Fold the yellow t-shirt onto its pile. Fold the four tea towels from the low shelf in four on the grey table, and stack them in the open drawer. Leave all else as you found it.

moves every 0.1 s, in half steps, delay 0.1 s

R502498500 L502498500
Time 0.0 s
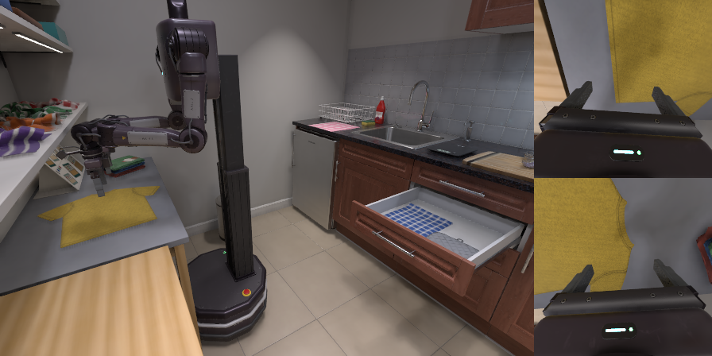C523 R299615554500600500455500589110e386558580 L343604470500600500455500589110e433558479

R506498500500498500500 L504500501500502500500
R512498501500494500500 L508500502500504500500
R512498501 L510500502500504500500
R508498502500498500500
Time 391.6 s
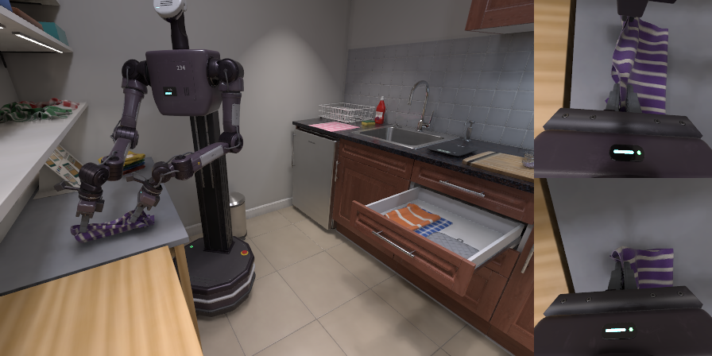C523 R333632443464593487461498592003e340570537 L369632458443579478461498592011e457578537

R504524491505502503500 L504528491505500503500
R506522491505500503500 L504528491506502501500
R504522491506500501500 L504528493506502501500
R504520493504500501500 L504524493506500501500
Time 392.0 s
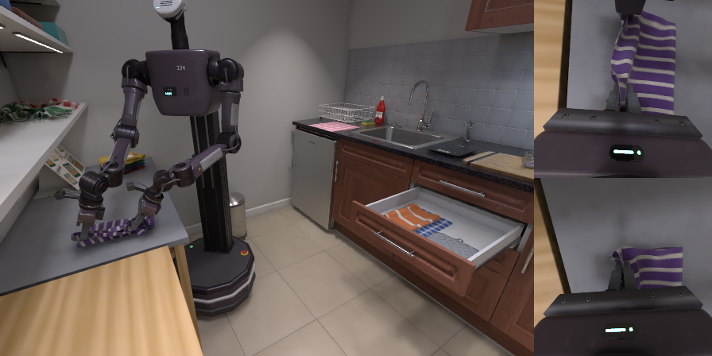C523 R334638440462592492462493592003e344567531 L370638456441579482462493592011e455577534

R503516495504500501500 L503518495503500503500
R503510497504502501510 L502512499
R502502499500500500507 L502504500500500500500
R502496500500500500517
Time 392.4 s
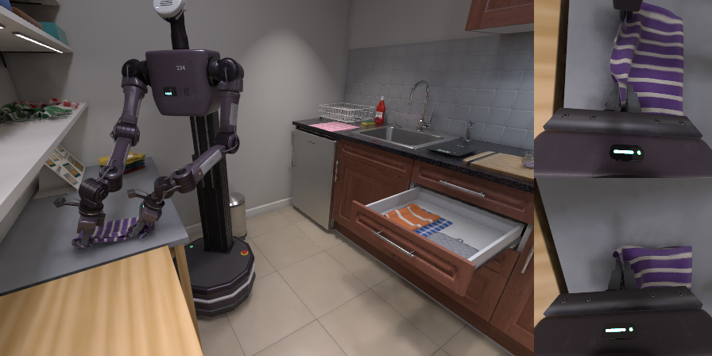C523 R335642438462592495463489592003e348563525 L371643454440578484463490592011e454576531

R500498502
R502496499500500500515
R505492497498500500500
R505488495498500500524
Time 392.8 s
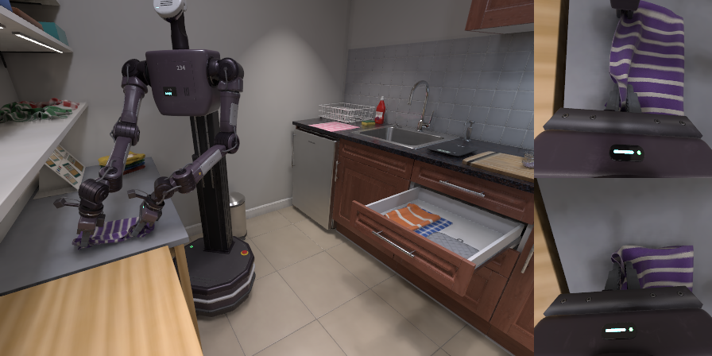C523 R335642437462592495463489592017e348563524 L371643454440578484463490592011e454576530

R507488496
R508486494498500500513e498494493
R508484494
R505486495498500500508
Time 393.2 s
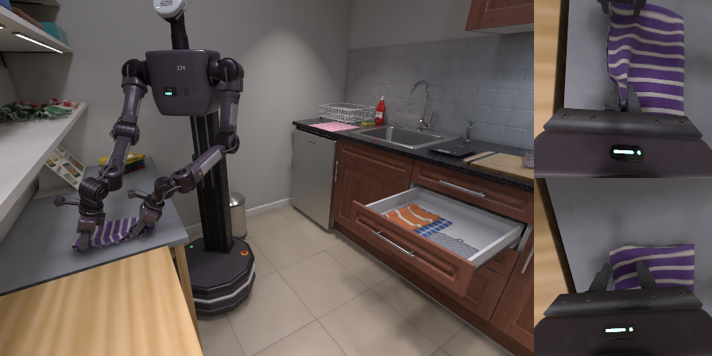C523 R337639436462592494463490592054e348562524 L371643454440578484463490592011e454576530

R507488496
R504490499
R502494500
hold
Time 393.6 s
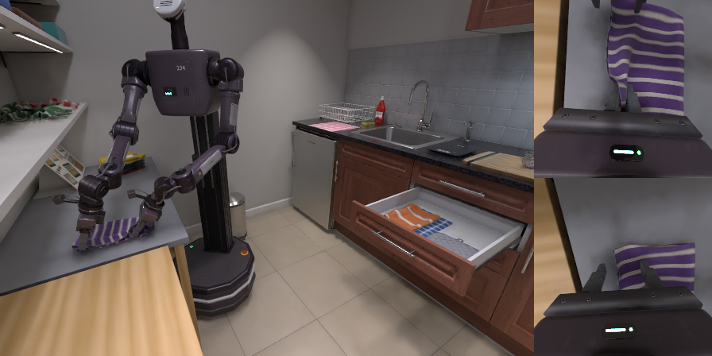C523 R338637434462592494463491592062e348562523 L371643454440578484463490592011e454576530

hold
hold
hold
R498506510498500500500
R494512515498500500504
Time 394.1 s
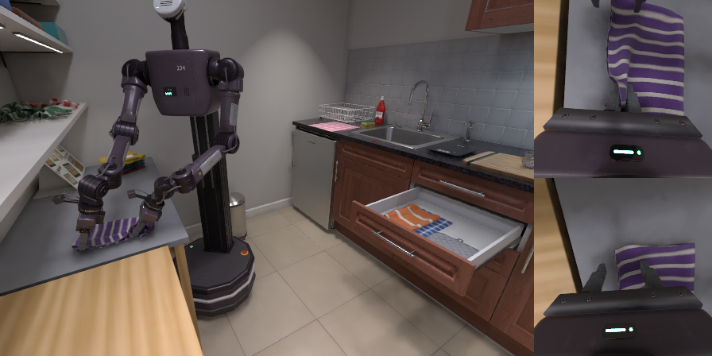C523 R338637434462592493463492592062e348562523 L371643454440578484463490592011e454576530

R494514515496500499500
R495514513
R498514510
R501512504
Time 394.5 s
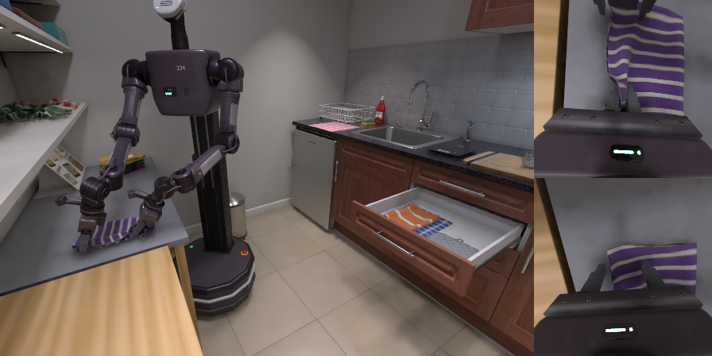C523 R337641437463593492463494593066e347564527 L371643454440578484463490592011e454576530

R501512502
R501510502
R501508502
R499506504500500500493
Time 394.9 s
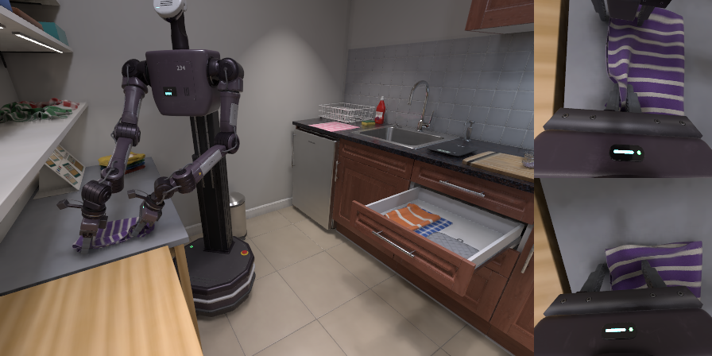C523 R337644437463593492463493593066e348564526 L371643454440578484463490592011e454576530

hold
R498502508500500500487
R496502509502500500500
R495500511504500501480
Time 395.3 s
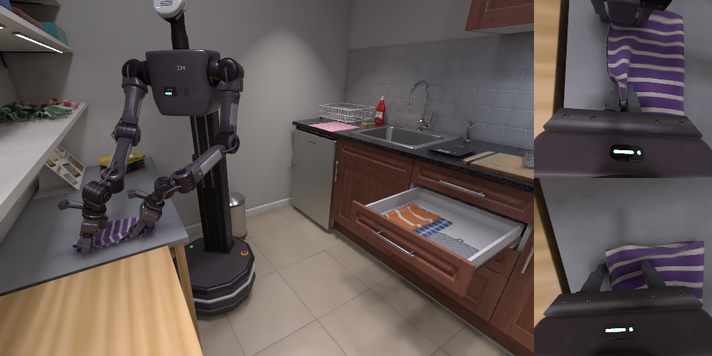C523 R337645437463593491463494593066e348564526 L371643454440578484463490592011e454576530

R495500513
R498500510503500503493
R498500510
R498500510504500501493
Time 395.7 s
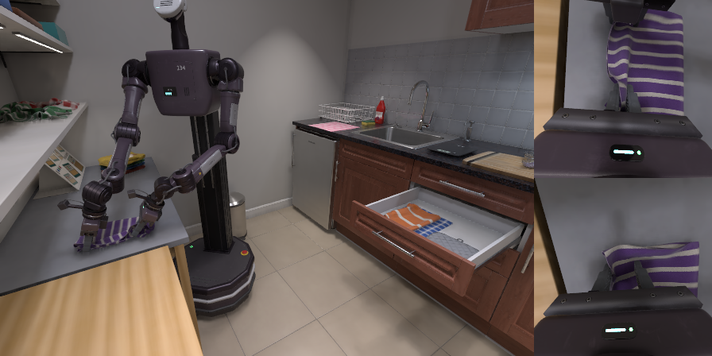C523 R336645438462592493463491592040e348564526 L371643454440578484463490592011e454576530

R497500512504500501500
R498500510504500501493
R496500509506500501500
R496500509507500504493
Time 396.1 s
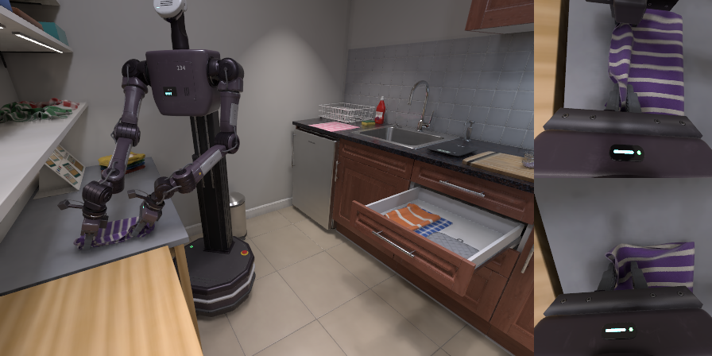C523 R336645440462592495463489592027e347564526 L371643454440578484463490592011e454576530

R496500509507500504500
R498500510507500504492
R497502512508500502500
R498502510506500501494
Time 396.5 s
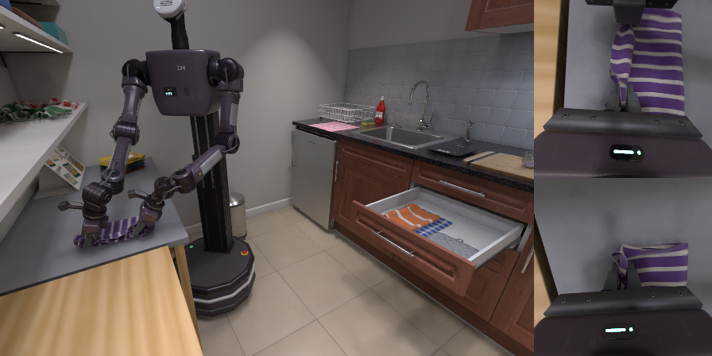C523 R335644441459591500463483591014e348562524 L371643454440578484463490592011e454576530

R495502511
R497504512502500500495
R497506512
R498508508
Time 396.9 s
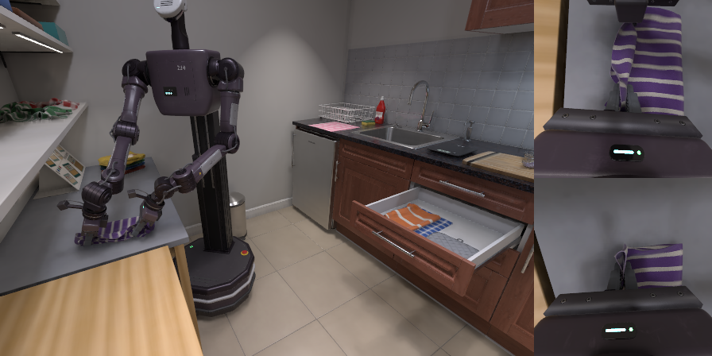C523 R335644442458591502463481591005e348562523 L371643454440578484463490592011e454576530

hold
hold
R498508508
hold
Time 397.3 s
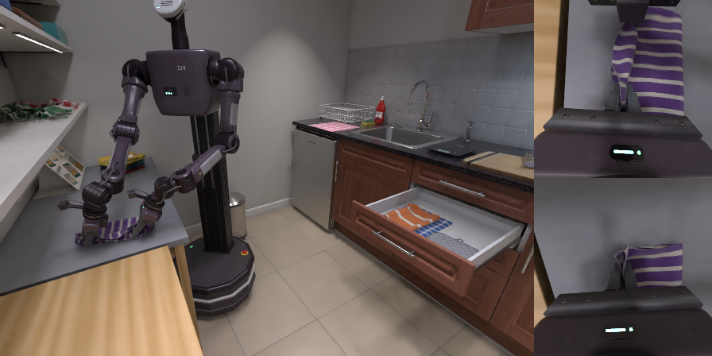C523 R335644442458591502463481591005e348562524 L371643454440578484463490592011e454576530

hold
hold
R498502508498500500500 L499494504
R498496510497502497500 L499488506498502500500
R497486512493502496500 L498482508496502499500
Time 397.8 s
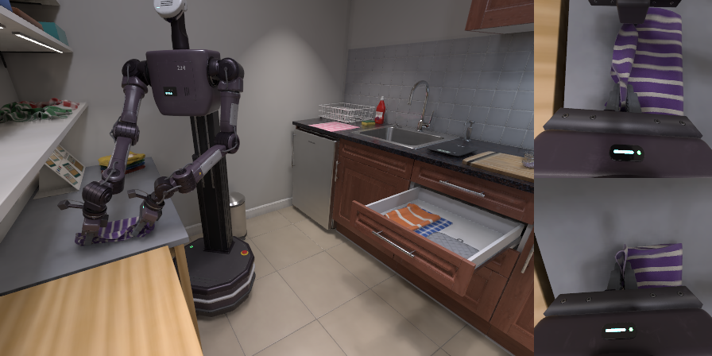C523 R335644442458591502463481591005e347563525 L371642454440578484463490592011e454576531

R497476514490502498500 L499476510495502497500
R499470514490502498500 L501472513495502497500
R500468515491502496500 L500472515494502499500
R501468513491502496500 L499474512494502499500
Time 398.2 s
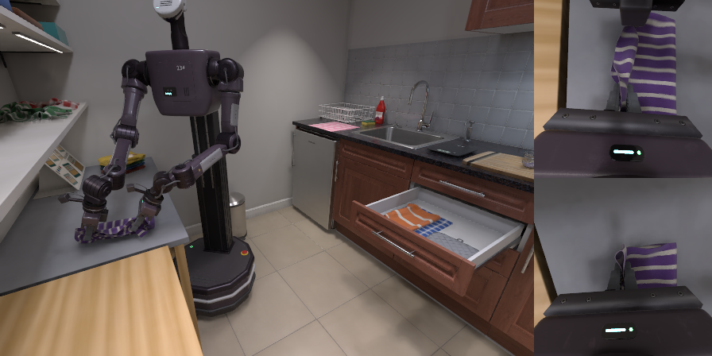C523 R334640445461592497464488593005e343567532 L370638456441579483464494593011e456577533

R499470512490502498500 L499474510496502499500
R499470510490502498500 L499474510496502499500
R499472512490502498500 L499474510494500499500
R498476510492500498500 L499478510494500499500
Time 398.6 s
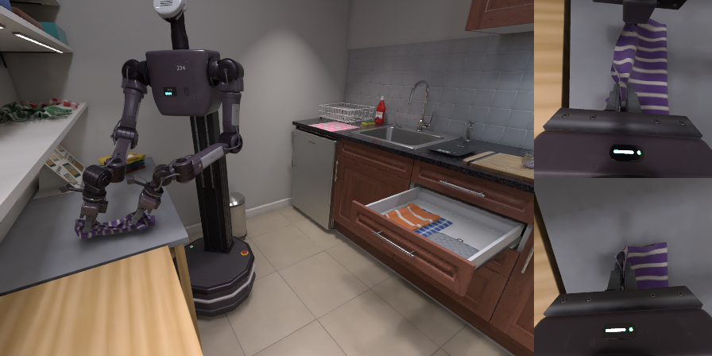C523 R334633447463593491465496594005e338570538 L370632458441579481465497594011e457578536

R500484508494500499500 L500486508
hold
R502498500
R502498500 L500498500
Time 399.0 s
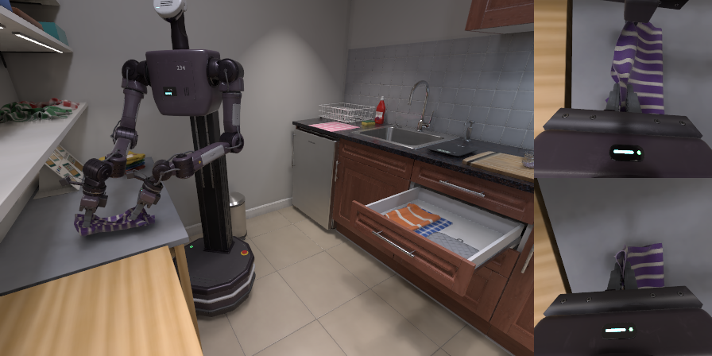C523 R334630449465593487466500594005e336571542 L370629460442579479465500594011e458578538

hold
hold
hold
hold
R500494506499502498500 L502492507499502498500
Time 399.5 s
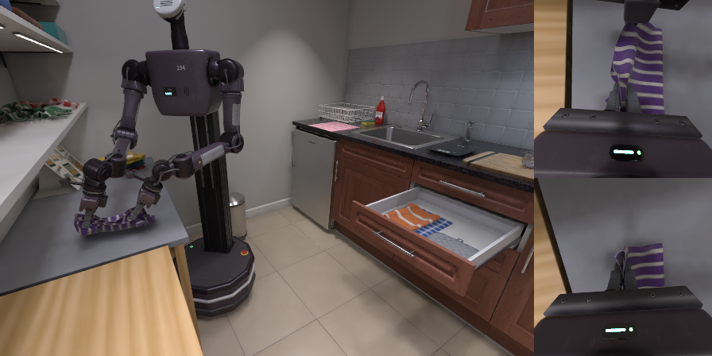C523 R334629448464593487466500594005e336571542 L370629459442579479466500594011e458578537

R499486514497502497500 L500486515495502497500
R498478522493502496500 L501478521491502496500
R499472527489504495500 L504470526489504493500
R503468530487504493500 L507464531487504493500
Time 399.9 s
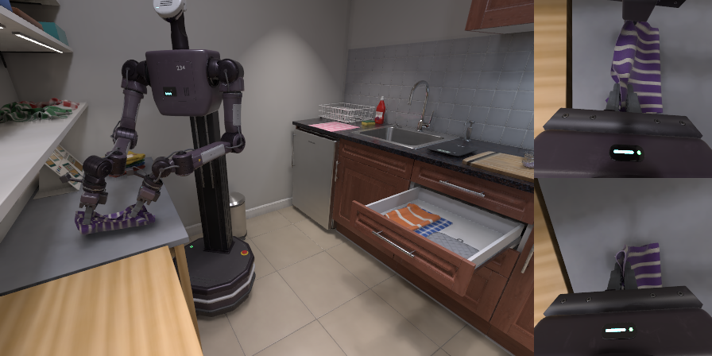C523 R333627451466593485467503594005e334572546 L370626462444579477467504594006e460578539

R505464530487504493500 L510462527485504492500
R508464527487504493500 L513464524484506490500
R511468521485506492500 L516466518484506490500
R515470516486506490500 L519470515484506490500
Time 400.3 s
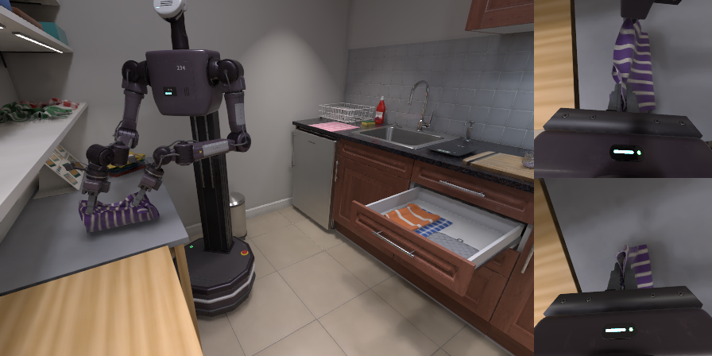C523 R334619457471593476470515594005e331574555 L371618468448580470471516594007e467578541

R517472515485506492500 L522470512486506490500
R522474510485506492500 L525472506485506492500
R524476504484506492500 L529474499485506492500
R529476499484508492500 L533476492486506490500
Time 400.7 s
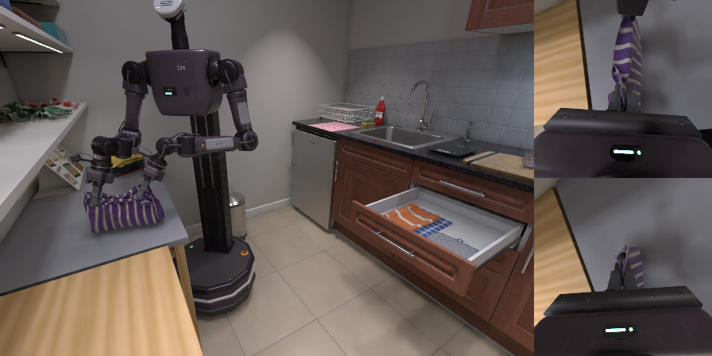C523 R338613460477592467476527593005e332576561 L375612470452580463477529593006e476577540

R534478496484508492500 L536478487484506490500e529490491
R539480491484506490500 L542480480484506492500e531490491
R542480488484506490500 L543480476485506492500e529490491
R541482486485506492500 L542482473487506493500e525490490
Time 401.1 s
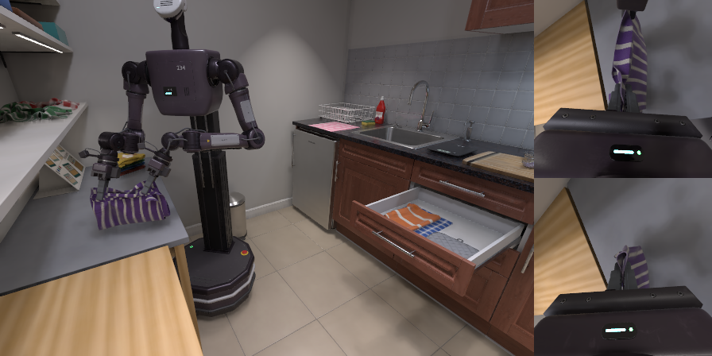C523 R346609459482589458483540590005e335577564 L383607467456578456484541590006e483575538

R537488485487506495500 L537486474489504493500
R530492487491504496500 L528490480491502494500
R520494493493504496500 L518494486495502497500
R511496499 L510498494
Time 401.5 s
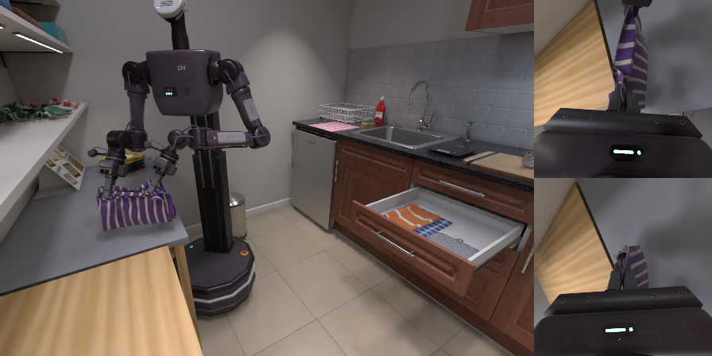C523 R354606456484585450489548587005e338577563 L391604461458577451489549587006e489572536

hold
hold
L500498502499500498500
L500498502
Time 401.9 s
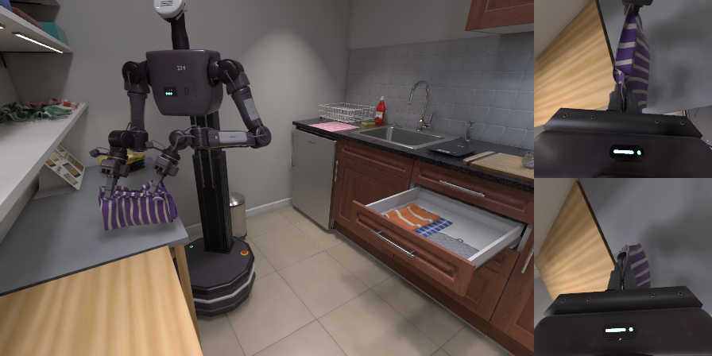C523 R355606456485585449490550586005e338577563 L393604460458576451490550586006e490572536

hold
hold
hold
hold
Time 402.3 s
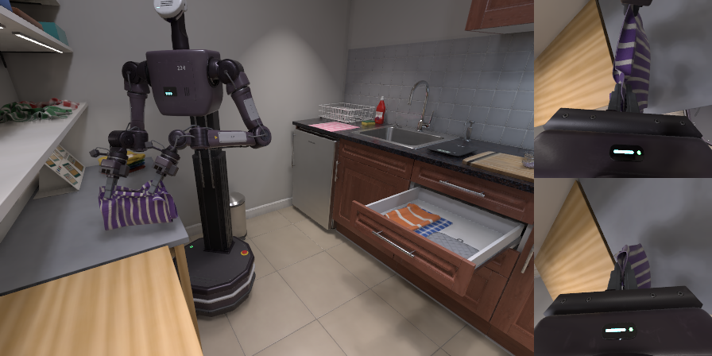C523 R355606456485585449490550586005e338577563 L392604460459577451490550586006e490572536

hold
hold
hold
hold
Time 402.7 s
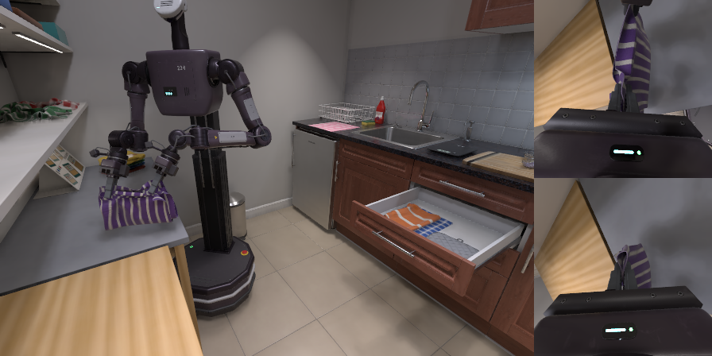C523 R355606456485585449490550586005e338577563 L393604460459577451490550586006e490572536

B502501504
B504502510
B507504517
B510506523
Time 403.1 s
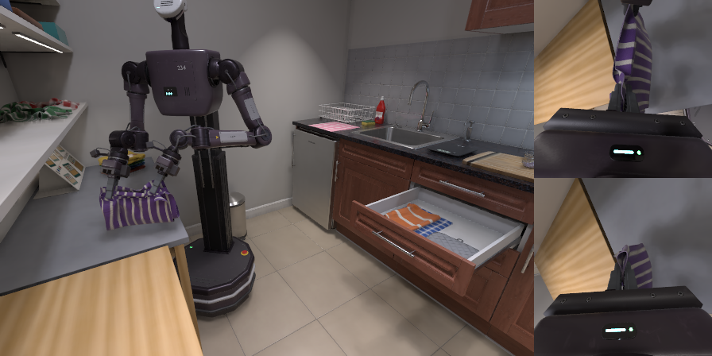C523 R358606454486585449489550586005e339577561 L395603459460577450489550586006e490572536

B513507529
B515508534
B517510540
B519511545
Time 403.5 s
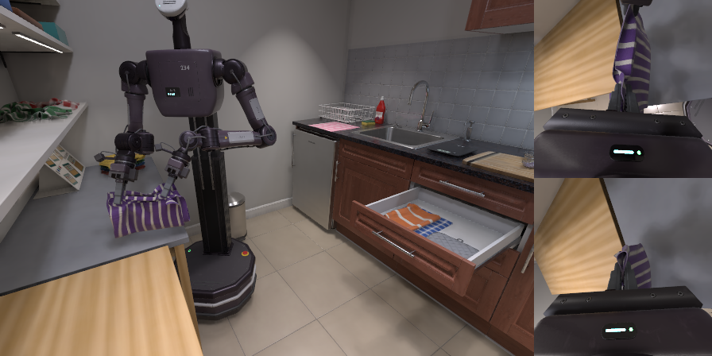C523 R372606442491585448481550584005e343577549 L409604451465577446480550584006e495572537

B521512550
R502498500500500500490 B524514555
B526515560
B527516564
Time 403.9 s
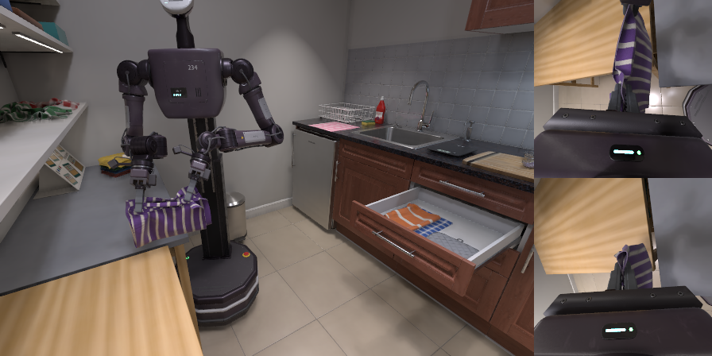C523 R398606427499585447467550580005e352577529 L433603442474577441467550580006e504572541

R501498502 B528517568
B530518571
B531519574
B532520577
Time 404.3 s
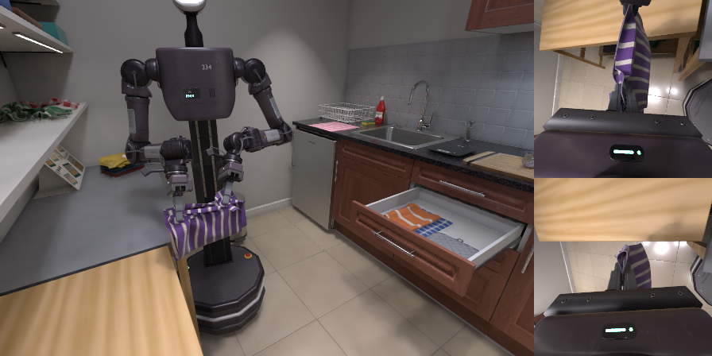C523 R436606414511585448451550571004e368577504 L467604436487577437451550571006e515572547

B533520579
B533521581
B534521582
B534521582
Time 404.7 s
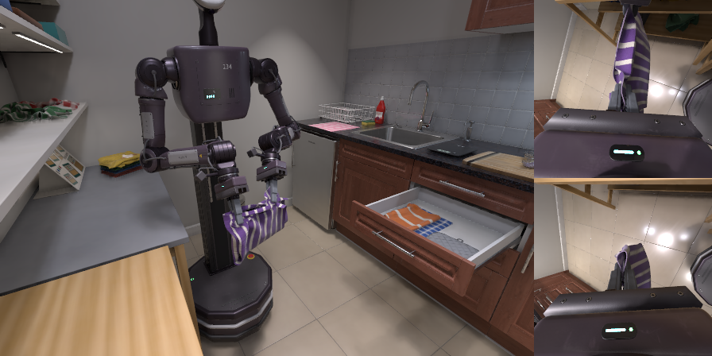C523 R483606410523585453435550557004e394577480 L507604438503577436435550557006e526572558

B534521582
B534522582
B534522582
B534521581
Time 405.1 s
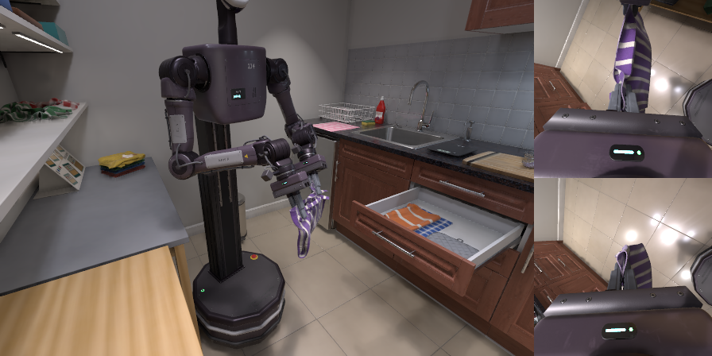C523 R530606418535585460422550538004e426577463 L546604451519577439422550538006e534572572

B533520579
B532519577
B531519574
B530518572
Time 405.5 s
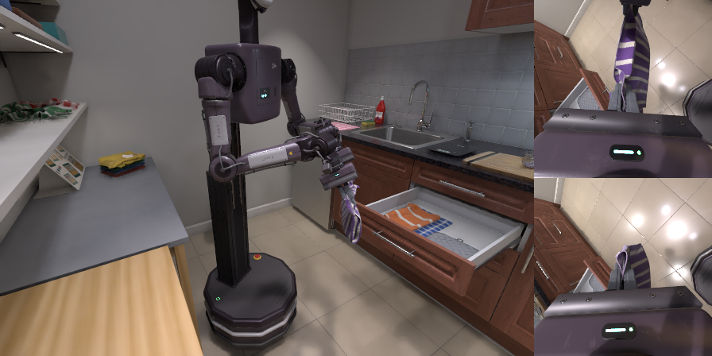C523 R572606436543585470415550518004e461577454 L580604473534577445415550518006e538572587

B529517568
L498498501498500500490 B527516564
B525515560
B523514556
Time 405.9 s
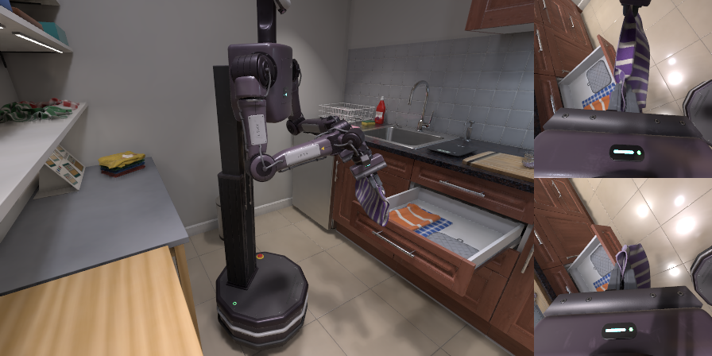C523 R603606459549585479413550500004e491577454 L603604497544576453414550500006e539572601

B522513551
B520511546
B517510541
B515508535
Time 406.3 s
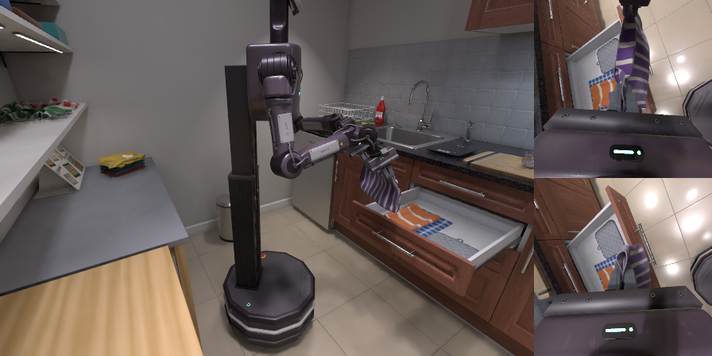C523 R623606481551585487414550487004e514577458 L617604518551576460415550487005e537572611

L498498500 B513507529
B510505523
B507504517
B505503511
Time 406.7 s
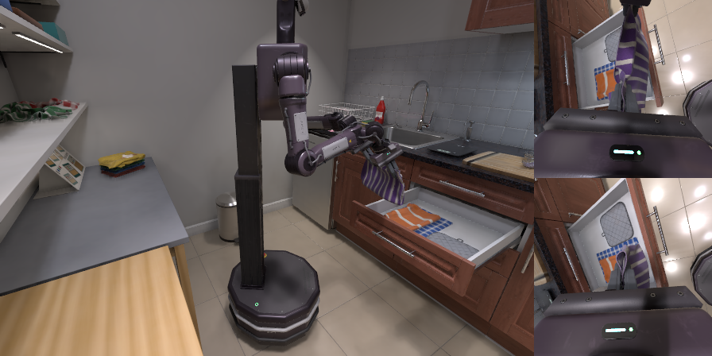C523 R632606493552585491416550480004e527577462 L623604530554576465416550479005e535572616

B502501505
B501498504
B501493508
R499498498500498500500 B503486515
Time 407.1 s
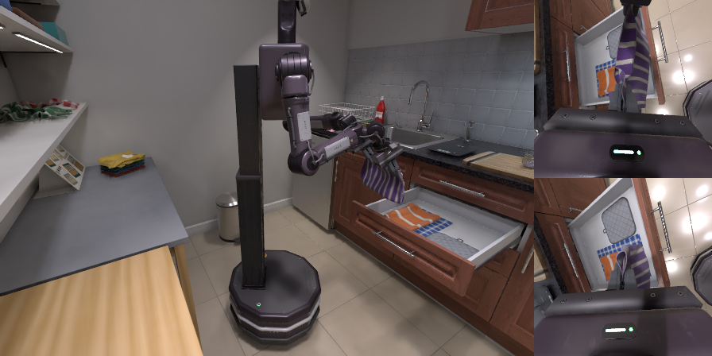C523 R634606496552585492416550478004e530577463 L624603532555576466417550478005e535572617

R499500496 B504480522
B506475529
B508470536
B509464542
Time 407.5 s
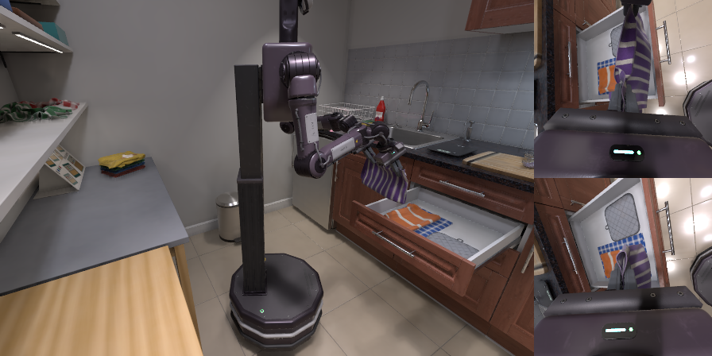C523 R638606496553585497418550471004e535578457 L625603531558576470418550471005e531572610

L498500500 B510460548
B512455553
B513451558
B514447562
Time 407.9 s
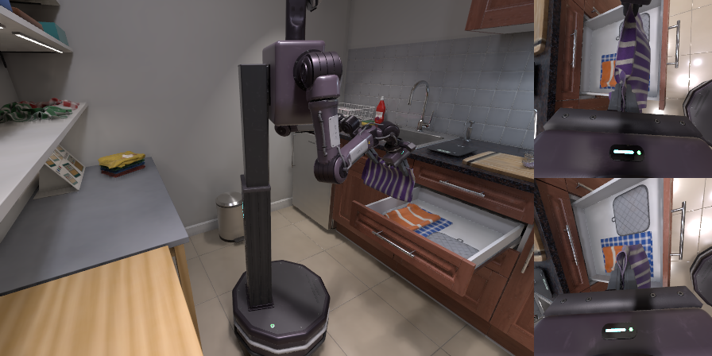C523 R646606498553585505424550459004e550578445 L628604531562576479424550459005e523572595

B516444566
B517441570
B517439573
B518437576
